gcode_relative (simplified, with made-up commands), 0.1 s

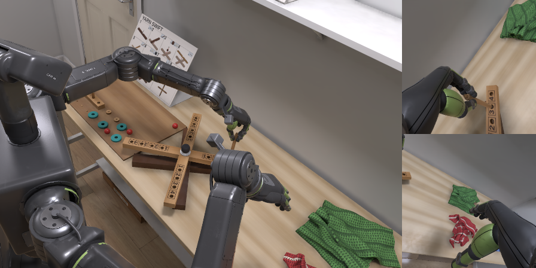R 459 -316 366, 0 0 -100, 100 0 0, 96, tips 15 -12 123, 21 106 124, 4 106 125, -13 107 122, -28 104 102. L 648 38 211, 0 1 -100, -99 16 0, 2, tips 15 -37 124, 24 -52 126, 6 -56 125, -10 -42 56, -22 -41 51. Base. Camera 74 -659 1023, 39 63 -67, 89 -45 9

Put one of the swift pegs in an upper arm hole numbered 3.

T2 G91 G1 X0.2 Y0.5 Z-1.3 A-0.4 B-0.3 C0.0 S0.0
